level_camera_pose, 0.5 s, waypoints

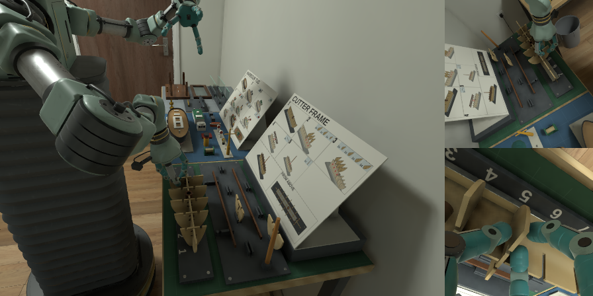R -109 474 596, 28 96 6, -23 1 97, 16, tips 0 -16 147, 14 8 147, -13 8 146. L -113 94 928, 8 50 -86, -100 3 -8, 142, tips 0 82 147, 71 -41 147, -71 -41 147. Base. Camera 1367, 3 51 86, 100 -7 0
R473618399528596506477501597016t500500500i500500500m500500500 L472524482508550414400503492142t500500500i500500500m500500500 B500500500

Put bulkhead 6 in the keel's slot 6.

R475609398528596506477501597018t500498500i502501500m497501500
